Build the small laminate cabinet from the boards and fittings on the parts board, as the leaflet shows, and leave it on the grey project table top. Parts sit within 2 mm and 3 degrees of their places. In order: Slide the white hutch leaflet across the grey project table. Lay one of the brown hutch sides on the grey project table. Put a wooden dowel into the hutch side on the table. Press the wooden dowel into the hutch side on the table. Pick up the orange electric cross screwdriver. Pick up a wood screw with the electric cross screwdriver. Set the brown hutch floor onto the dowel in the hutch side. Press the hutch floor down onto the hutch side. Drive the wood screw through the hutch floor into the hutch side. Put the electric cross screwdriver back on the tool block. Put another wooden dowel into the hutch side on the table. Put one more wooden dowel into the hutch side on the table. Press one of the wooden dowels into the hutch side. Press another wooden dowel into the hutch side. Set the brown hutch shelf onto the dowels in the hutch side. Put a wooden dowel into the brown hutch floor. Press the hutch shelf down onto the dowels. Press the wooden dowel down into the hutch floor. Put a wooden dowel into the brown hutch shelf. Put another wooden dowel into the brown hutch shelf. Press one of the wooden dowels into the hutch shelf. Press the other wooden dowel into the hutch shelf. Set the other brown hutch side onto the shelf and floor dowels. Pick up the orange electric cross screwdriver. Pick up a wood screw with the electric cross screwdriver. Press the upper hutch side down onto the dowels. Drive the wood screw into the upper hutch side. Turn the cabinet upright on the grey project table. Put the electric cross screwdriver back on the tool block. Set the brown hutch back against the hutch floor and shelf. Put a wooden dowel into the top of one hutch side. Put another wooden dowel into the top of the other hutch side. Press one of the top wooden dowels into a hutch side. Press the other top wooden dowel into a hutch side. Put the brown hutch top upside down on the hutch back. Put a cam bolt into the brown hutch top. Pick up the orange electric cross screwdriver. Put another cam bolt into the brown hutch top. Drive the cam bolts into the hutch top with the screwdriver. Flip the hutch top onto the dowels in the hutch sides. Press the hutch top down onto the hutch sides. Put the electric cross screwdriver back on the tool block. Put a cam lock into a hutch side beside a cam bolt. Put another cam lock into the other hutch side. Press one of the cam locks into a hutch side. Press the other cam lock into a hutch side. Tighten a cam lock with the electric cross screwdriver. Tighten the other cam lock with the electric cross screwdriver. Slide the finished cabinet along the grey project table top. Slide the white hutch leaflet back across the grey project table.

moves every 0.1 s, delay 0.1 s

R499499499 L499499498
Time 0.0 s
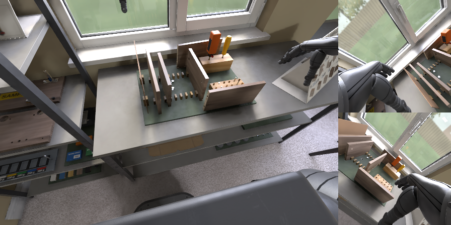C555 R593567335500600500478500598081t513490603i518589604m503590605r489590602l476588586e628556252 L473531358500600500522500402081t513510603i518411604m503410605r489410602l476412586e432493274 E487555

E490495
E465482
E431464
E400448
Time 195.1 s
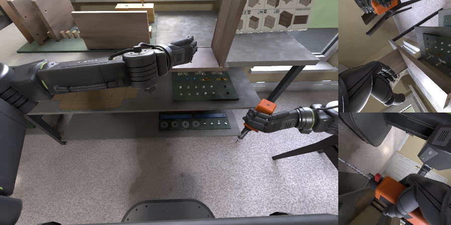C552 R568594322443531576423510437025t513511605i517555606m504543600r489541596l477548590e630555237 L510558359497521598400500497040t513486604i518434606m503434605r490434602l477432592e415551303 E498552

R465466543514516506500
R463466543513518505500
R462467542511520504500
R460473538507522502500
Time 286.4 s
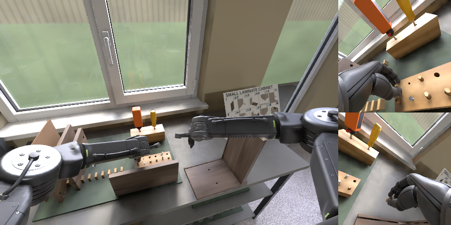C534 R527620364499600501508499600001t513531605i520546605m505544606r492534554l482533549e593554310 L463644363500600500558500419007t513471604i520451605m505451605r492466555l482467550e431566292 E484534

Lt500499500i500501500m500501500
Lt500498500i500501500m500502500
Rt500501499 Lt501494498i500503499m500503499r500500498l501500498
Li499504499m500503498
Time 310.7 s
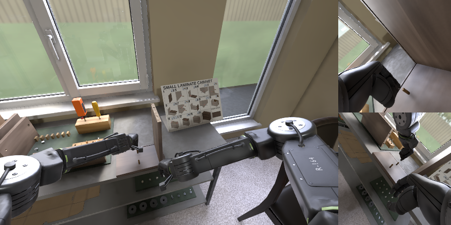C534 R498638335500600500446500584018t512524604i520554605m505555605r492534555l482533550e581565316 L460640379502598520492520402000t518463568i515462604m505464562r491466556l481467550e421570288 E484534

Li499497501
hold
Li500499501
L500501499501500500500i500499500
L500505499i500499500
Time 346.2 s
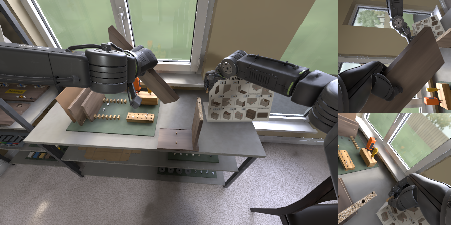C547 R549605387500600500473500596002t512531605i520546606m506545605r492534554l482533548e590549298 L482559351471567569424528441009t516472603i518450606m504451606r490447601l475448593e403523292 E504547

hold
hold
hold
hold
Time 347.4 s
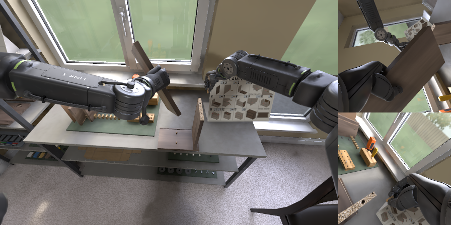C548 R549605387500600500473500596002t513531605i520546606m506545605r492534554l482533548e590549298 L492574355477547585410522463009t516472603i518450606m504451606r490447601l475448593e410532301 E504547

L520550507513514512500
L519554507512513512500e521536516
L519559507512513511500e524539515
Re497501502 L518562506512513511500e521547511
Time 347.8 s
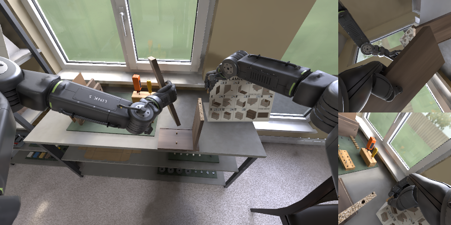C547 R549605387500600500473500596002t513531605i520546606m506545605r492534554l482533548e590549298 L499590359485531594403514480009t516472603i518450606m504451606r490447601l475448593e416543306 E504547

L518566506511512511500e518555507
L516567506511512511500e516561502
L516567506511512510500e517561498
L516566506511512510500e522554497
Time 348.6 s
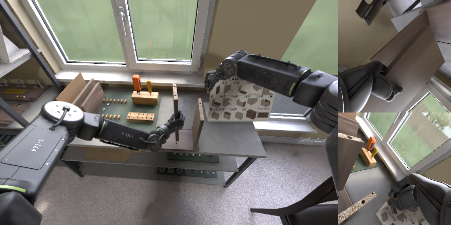C548 R549605386500600500473500596002t513531605i520546606m506545605r492534554l482533548e590549298 L511631365506505600401492507009t516472603i518450606m504451606r490447601l475448593e430575308 E504547

L503516501503503503500e508515496
L501508500
hold
hold
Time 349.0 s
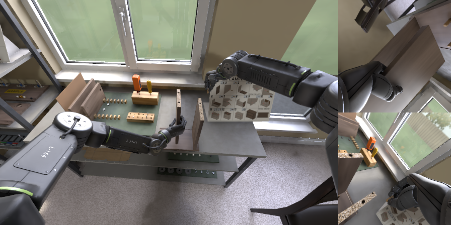C547 R549605386500600500473500596002t513531605i520546606m506545605r492534554l482533548e590549298 L513638365511501599401488511009t516472603i518450606m504451606r490447601l475448593e433582306 E504547

hold
Rt500501499
hold
hold
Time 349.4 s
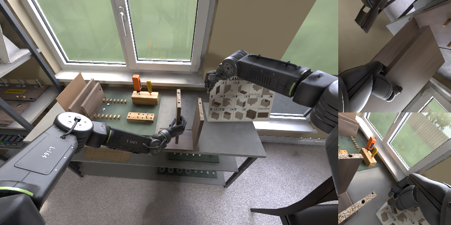C548 R549605387500600500473500596002t513531605i520546606m506545605r492534554l482533548e590549298 L513638366511501599401488511009t516472603i518450606m504451606r490447601l475448593e433582306 E504547

hold
hold
L499499499
hold
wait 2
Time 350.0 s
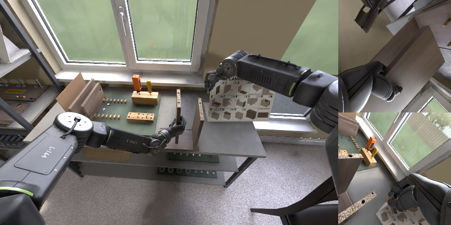C548 R549605387500600500473500596002t513531604i520546606m506545605r492534554l482533548e590549298 L512639366511501599401488511009t516472603i518450606m504451606r490447601l475448593e433582306 E504547

L500505498502501500500
L500512497503501500500
L500517497504502500500
L501516497
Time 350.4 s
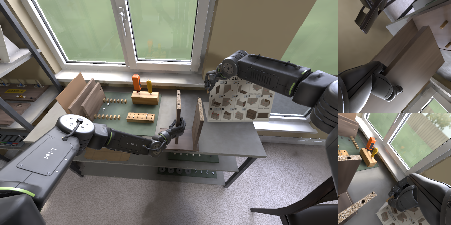C547 R549605387500600500473500596002t513531604i520546606m506545605r492534554l482533548e590549298 L512641365512499599401487511009t516472603i518450606m504451606r490447601l475448593e433584306 E504547

L501512498503501500500
Rt499501500 L500508498
hold
L500501498
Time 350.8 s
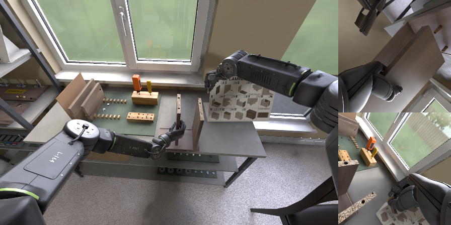C548 R549605387500600500473500596002t512531604i520546606m506545605r492534554l482533548e590549298 L513645365513497599402487512009t516472603i518450606m504451606r490447601l475448593e436588304 E504547

Rt500501500
hold
hold
hold
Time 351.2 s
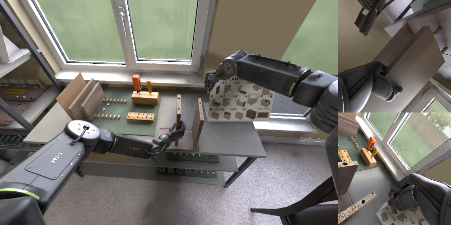C547 R549605387500600500473500596002t512531604i520546606m506545605r492534554l482533548e590549298 L513646365513496599402487512009t516472603i518450606m504451606r490447601l475448593e436588304 E504547

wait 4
L499501499501501500500
Rt501501500 L499503499
L499504499
L499504499501500500500
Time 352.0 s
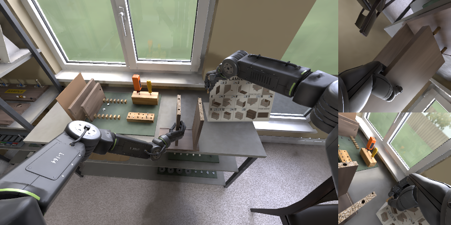C547 R549605387500600500473500596002t512531605i520546606m506545605r492534554l482533548e590549298 L513647365514496599402487513009t516472603i518450606m504451606r490447601l475448593e437589304 E504547

L500504499
L500504499
L500503499
L500502498
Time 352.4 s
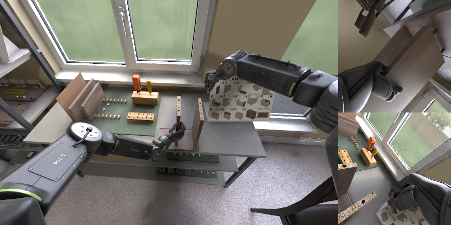C547 R549605387500600500473500596002t513531605i520546606m506545605r492534554l482533548e590549298 L513649365514495599402487513009t516472603i518450606m504451606r490447601l475448593e438590303 E504547

L499502498
L499502498
hold
hold
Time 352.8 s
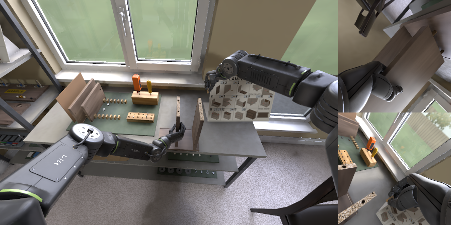C547 R549605387500600500473500596002t513531605i520546606m506545605r492534554l482533548e590549298 L513649365514495599402487513009t516472603i518450606m504451606r490447601l475448593e438591303 E504547

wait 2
L500501499t501473487i499518493m500509496
Lt501500500i500501500m500501500
Lt500501500i499499500m500499500r500499500l500499500
Lt500501499i499499499m500499499r500498500l500498500
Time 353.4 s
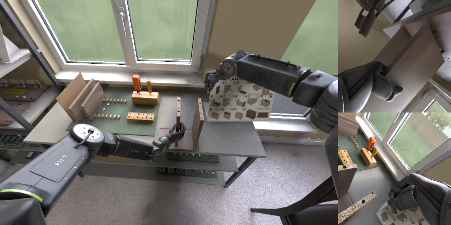C547 R549605387500600500473500596002t513531605i520546606m506545605r492534554l482533548e590549298 L513650365514495599402487513011t516473604i520449607m503451606r490447601l475448593e439591303 E504547

Lt500501499i499498499m500498499r500497500l500497500
L499499499i500498500m500497500r500496500l500496500
Lt499507501i499492500m500492500r500491500l501492499
Lt498511501i500489500m500488500r500486501l500489499
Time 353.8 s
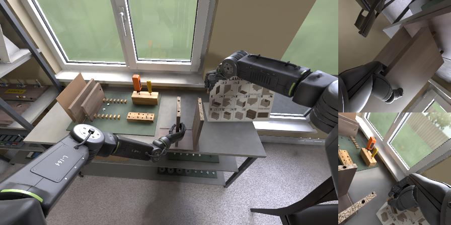C547 R549605387500600500473500596002t513531605i520546606m506545605r492534554l482533548e590549298 L513650365514495599402487513015t516475603i518446606m503448606r490444601l475444593e439591303 E504547

Lt498511501i500489499m500489499r499488501l500490499
Lm500493500r499494500l501494499
Lt499502500i500498500m500497500r499500500
Lr500503500
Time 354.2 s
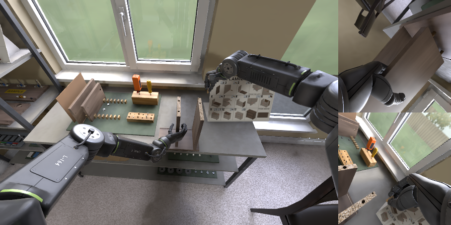C547 R549605387500600500473500596002t513531605i520546606m506545605r492534554l482533548e590549298 L513650365514495599402487513039t514487604i518435605m503435605r490430602l475433592e439591303 E504547

Lt499500500r500504500l501500500
hold
hold
R487502486 L498499481
R475504476 L497499462e486501497
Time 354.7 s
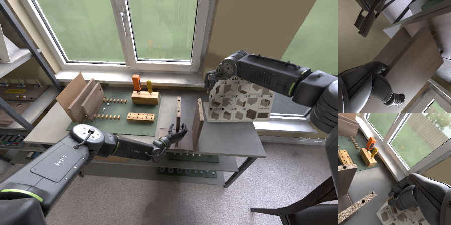C547 R549605387500600500473500596002t513531605i520546606m506545605r492534554l482533548e590549298 L513650365514495599402487513040t513487604i518435606m503435605r489434602l477432591e439591303 E504547

R470506471 L496499447e478506491
R474505475 L495499446e477510487
R484506483 L496499461e483510488
R492507491 Le491507493
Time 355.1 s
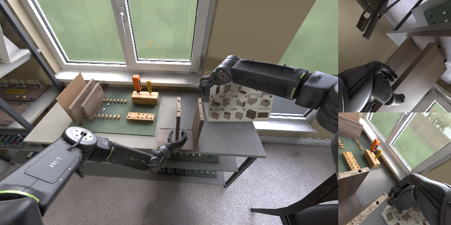C547 R541607379501600501473500596002t513531605i520546606m506545605r492534554l482533548e592548297 L512650352514496599402487513040t513487604i518435606m503434605r489434602l477432591e432593301 E504547

R497507497
R499507499
R500504499
hold
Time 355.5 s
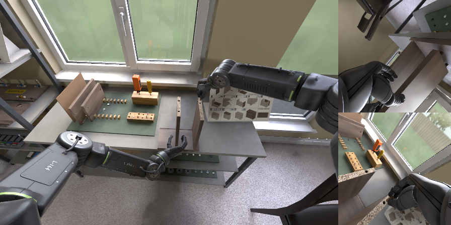C547 R539609378500600500473500596002t513531605i520546606m506545605r492534554l482533548e592549297 L511650347513495599402487513040t513487604i518435606m503434605r489434602l477432591e430594299 E504547

hold
hold
hold
hold
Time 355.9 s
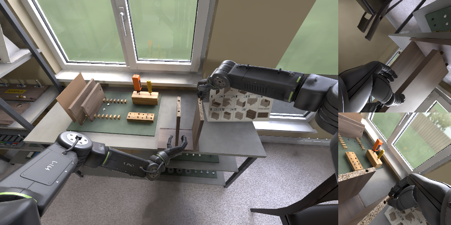C547 R539610378500600500473500596002t513531605i520546606m506545605r492534554l482533548e592549297 L511650347514495599402487513040t513487604i518435606m503434605r489434602l477432591e430594299 E504547

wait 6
R500502498
R500506498
R500508498
R500509498
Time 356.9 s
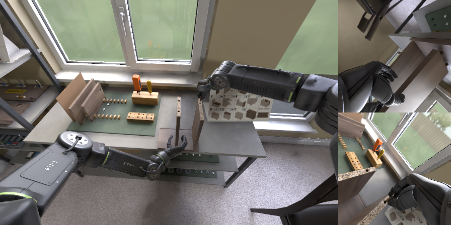C547 R540610377500600500473500596002t513531605i520546606m506545605r492534554l482533548e592549297 L511650347514495599402487513040t513487604i518435606m503434605r489434602l477432591e430594299 E504547

R500507499
R500505499
R500503500
R500502500
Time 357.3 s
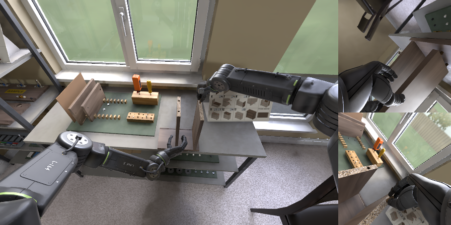C547 R540613377500600500473500596002t513531605i520546606m506545605r492534554l482533548e592551297 L511650347514495599402487513040t513487604i518435606m503434605r489434602l477432591e430594299 E504547

R500502500
R500502499
R500502498
R500502498
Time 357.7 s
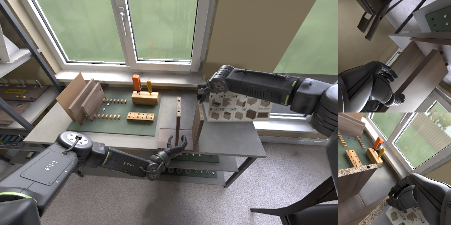C547 R540614378500600500473500596002t513531605i520546606m506545605r492534554l482533548e591552297 L511650347514495599402487513040t513487604i518435606m503434605r489434602l477432591e430594299 E504547

hold
hold
hold
hold
hold
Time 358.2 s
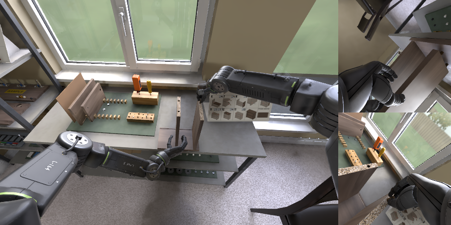C547 R540615378500600500473500596003t513531605i520546605m506546605r492534554l482533548e591552297 L511650347514495599402487513040t513487604i518435606m503434605r489434602l477432591e430594299 E504547

Rt500499500i500501500m500501500
Rt500498500i500502500m500502500
Rt500497500i500503500m500502500
Rt500497500i500503500m500503500
Rt500495500i500506500m500506500
Ri500506500m500507500r500500501l500500501
Rt500497500m500505500
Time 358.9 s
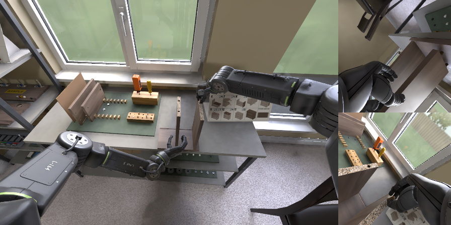C547 R540615378500600500473500596011t513527605i520550605m506550605r492534554l482533548e591552297 L511650347514495599402487513040t513487604i518435606m503434605r489434602l477432591e430594299 E504547

Rm500502500r500500501
Rr500500501l500500501
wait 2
R499491499
R499483499
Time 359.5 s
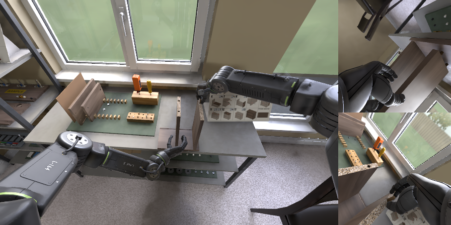C547 R540615378500600500473500596018t513524605i520555605m506555605r492534555l482533550e591552297 L511650347514495599402487513040t513487604i518435606m503434605r489434602l477432591e430594299 E504547

R499478498
R500479498e500490500
R500483498e499489500
R500488499e498493501
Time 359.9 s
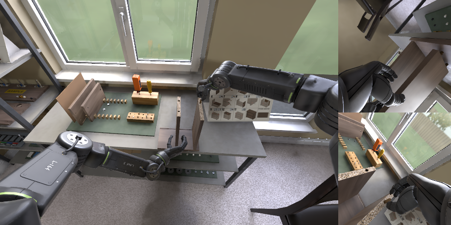C547 R540609378500600500473500596018t513524605i520555605m506555605r492534555l482533550e592549297 L511650347514495599402487513040t513487604i518435606m503434605r489434602l477432591e430595299 E504547

R499493499
L500499499
R500498499
hold
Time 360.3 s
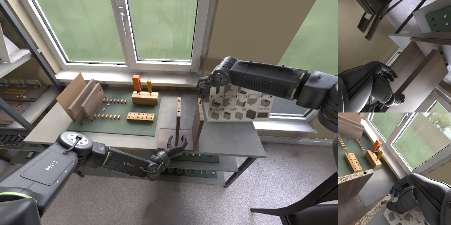C547 R540607378500600500473500596018t513524605i520555605m506555605r492534555l482533550e592547297 L512650347514495599402487513040t513487604i518435606m503434605r489434602l477432591e430595299 E504547

hold
Lt504498501i500497500m500499500
Lt524487499i501482498m500490501r500496500l500499500
Lt541468489i502466491m500472501r499485500l497493499
Lt540452474i504455480m500454492r498466496l494481494
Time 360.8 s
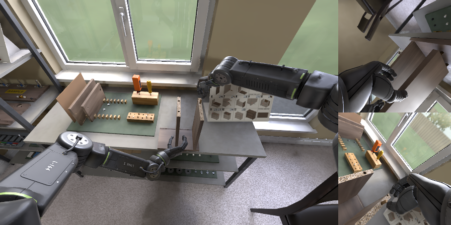C547 R540606378500600500473500596018t513524605i520555605m506555605r492534555l482533550e592547297 L512650347514495599402487513042t528480605i518423605m503428606r489431602l477431591e430595299 E504547

Lt517445463i503465480m500456485r497455485l492477489
Lt493454467m500472485r497467484l493476484
Lt487474481i501493493r498483488
Lt495492493i499501501
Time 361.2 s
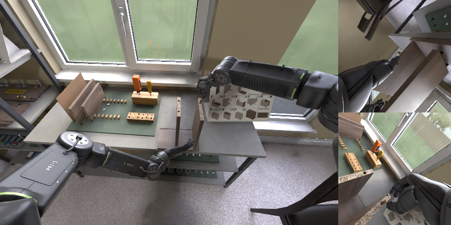C547 R540606378500600500473500596018t513524605i520555605m506555605r492534555l482533550e592547297 L512650347514495599402487513026t555419565i522382584m503379593r486385589l468404578e430595299 E504547

Lt497505505i495519515m500518510r500506504l499499499
Lt494518511i492546524m500558511r502539515l501514509
Lt484529511i494567518m501579483r505573499l508550509
Lt475537501i497555506m502561461r506570467l513564485
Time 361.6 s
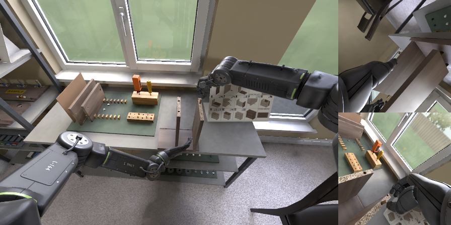C547 R540606378500600500473500596018t513524605i520555605m506555605r492534555l482533550e592547297 L512650347514495599402487513000t546426572i515413604m503420605r487409600l468410581e430595299 E504547

Lt476529496i500531498m501526463r504541459l511547468
Lt485519495l508517469
Lt492509498i500503499
Lt496504498i501504499m501500498r500501495l501500495
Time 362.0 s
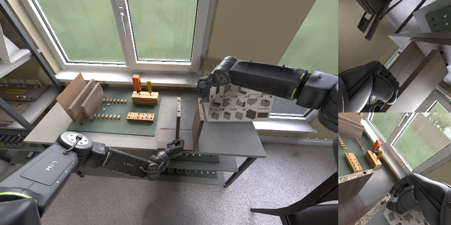C547 R540606378500600500473500596018t513524605i520555605m506555605r492534555l482533550e592547297 L512650347514495599402487513000t521460570i514456605m505463564r492466561l481468553e430595299 E504547

Rt504501500i500504501 Lr500500496l500500498
Rt523512497i502521500m500511503r500499506l500499501 Lt499501498i500502500
Rt539527487i502542493m500534503r498507528l500499512 Lt500501499i500501500m500501500r500499498
Rt537541473i502551483m499558491r495541544l494518534 Li500501500
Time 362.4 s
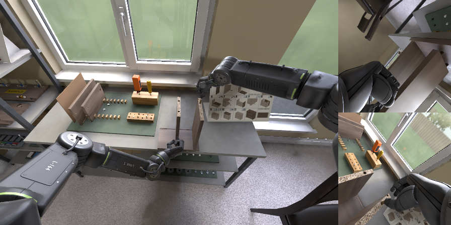C547 R540606378500600500473500596022t528530604i521568606m506562607r492533560l482532551e592547297 L512650347514495599402487513000t518462568i514458605m506463563r492467556l481468550e430595299 E504547

Rt516547464i500540480m498554483r492578526l486556530
Rt495539469i500523483m498537479r495575500l484567507
Rt492521482i500510491r500543484l489546490
Rt496506495i499501499m499505495r501513491
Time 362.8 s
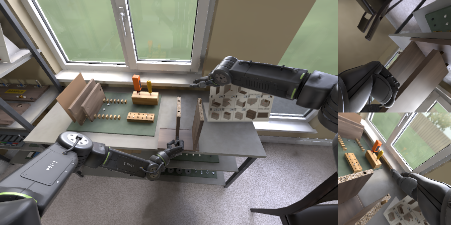C547 R540606378500600500473500596026t553582565i522617585m504624591r485611592l467591582e592547297 L512650347514495599402487513000t518463568i515460605m505464563r492466555l481468550e430595299 E504547

Rt500494505i494481515m499484511r501495503l499502498
Rt495482511i491454524m499443516r502464514l502485508
Rt485471510i494433517m501418490r504428498l510450506
Rt474464501i498445506m502435464r505430466l514438482
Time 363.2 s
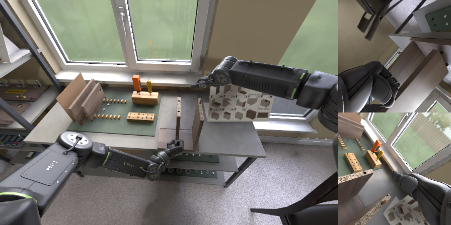C547 R540606378500600500473500596000t547574572i514587605m503586605r487591600l467588583e592547297 L512650347514495599402487513000t518463568i515460605m505464563r492466555l481468550e430595299 E504547

Rt475470494i500470498m503469460r505459459l511456468
Rt484481496m501493479l507484472
Rt492491497i500496499m500498493
Ri501497499r500500495l501500495
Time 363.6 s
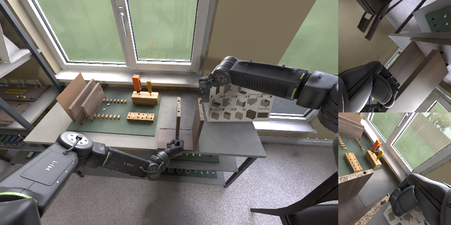C547 R540606378500600500473500596000t521539570i514544606m505537564r492534560l481532555e592547297 L512650347514495599402487513000t518463568i515460605m505464563r492466555l481468550e430595299 E504547

R490501491502498501500t498499498i500498499r500500495l500501496 L499499487
R473504478505495502500i500498499 L497499466
R458507465508492503500t499499499i500498500r500500499 L496499446e487509489
R449508458510490504500i500499500 L495499434
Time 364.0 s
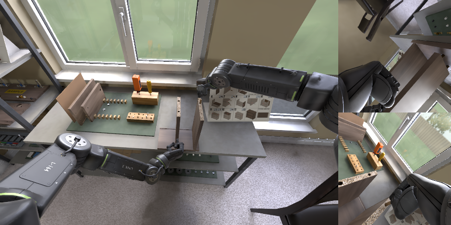C548 R535607374499600503470497595000t518537568i514541604m505536563r492534555l481533550e593548296 L511650341514495599402487513000t518463568i515460605m505464563r492466555l481468550e429595298 E504547

R446508455511490505500 L494499433e483519478
R445509456511490505500 L494499437500500500500e482521474
R455508463509492504500 L493497449499501500500e479518473
R471504477505494503500 L491495464497501500500e479510478
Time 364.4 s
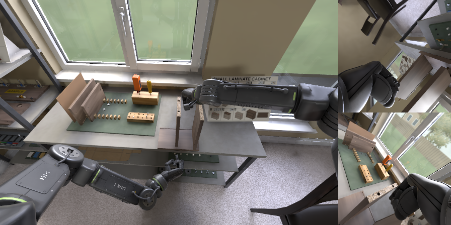C547 R518610361494599515460483590000t518537568i514540605m505536563r492534556l481533550e594551296 L509650320514496599402487513000t518463568i515460605m505464563r492466555l481468550e423600292 E504547

L488492484496501500500
L485490505494501501500
L483488525492501501500
L480485543491502501500
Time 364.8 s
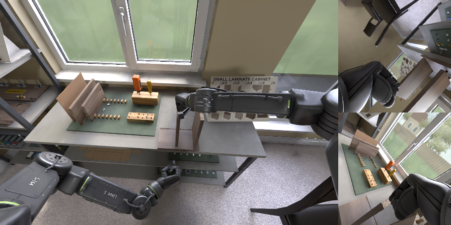C547 R513611358491598518457480588000t518537568i514540604m505536563r492534556l481533550e593554297 L506648315515502599402487515000t518463568i515460605m505464563r492466555l481468550e416602287 E504547

L479483554490502501500e479461517
L477482560489502501500e481459517
L478482562488502502500e484459516
L477482562488502502500e487463513
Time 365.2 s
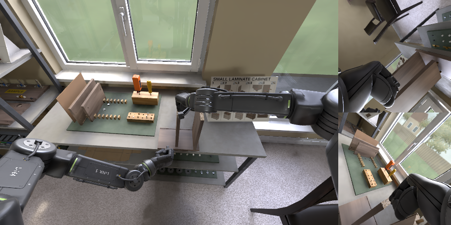C547 R513611357491598518457480588000t518537568i514540604m505536563r492534556l481533550e593554297 L499643333517513598403487519000t518463568i515460605m505464563r492466555l481468550e409590291 E504547

L478481562488502502500e490466511
L477481563488501502500e494472509
L479481561488501501500e497479507
L481481558489500500500e501488506
